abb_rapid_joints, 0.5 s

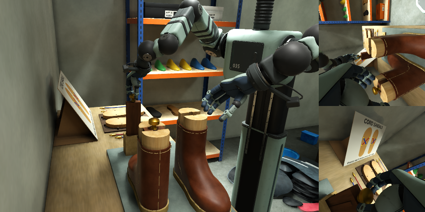R joints 123 -14 21 70 72 -46 60, 541 -186 1064, -1 1 -100, -8 -100 -1, 32, tips 13 17 105, 20 62 105, 5 61 105, -8 36 47. L joints 136 58 38 100 19 -36 -152, 545 231 1123, 65 -18 -74, 33 94 6, 51, tips 13 -8 104, 18 -71 105, 3 -71 106, -10 -72 102. Torso joints 814. Base. Camera 987 601 1325, -56 -77 -32, -82 58 3
T_ROB_R: MoveAbsJ [123.3,-13.7,21.0,70.5,72.5,-46.4,60.4], vmax, fine, tool0;
T_ROB_R: g_MoveTo 31.8;
T_ROB_R: Set_thumb [13.0,17.3,104.7];
T_ROB_R: Set_index [19.8,62.1,105.2];
T_ROB_R: Set_middle [4.7,61.4,105.0];
T_ROB_R: Set_ring [-8.4,35.9,47.0];
T_ROB_L: MoveAbsJ [135.6,57.5,37.5,100.1,18.6,-36.4,-152.2], vmax, fine, tool0;
T_ROB_L: g_MoveTo 50.6;
T_ROB_L: Set_thumb [13.0,-7.8,104.3];
T_ROB_L: Set_index [17.8,-70.7,105.4];
T_ROB_L: Set_middle [3.1,-71.2,105.6];
T_ROB_L: Set_ring [-10.5,-71.5,101.9];
Set_torso [813.9];
Set_base [0.0,0.0,0.0];

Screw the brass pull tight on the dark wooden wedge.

T_ROB_R: MoveAbsJ [123.1,-13.6,20.9,70.4,72.4,-46.3,60.3], vmax, fine, tool0;
T_ROB_R: g_MoveTo 36.4;
T_ROB_R: Set_thumb [12.7,14.6,104.7];
T_ROB_R: Set_index [19.8,64.1,105.2];
T_ROB_R: Set_middle [5.7,63.4,105.0];
T_ROB_R: Set_ring [-8.4,33.7,55.3];
T_ROB_L: g_MoveTo 50.8;
T_ROB_L: Set_thumb [13.1,-7.4,104.4];
T_ROB_L: Set_middle [3.2,-71.4,105.7];
T_ROB_L: Set_ring [-10.4,-71.4,101.6];
Set_base [0.1,0.2,0.0];
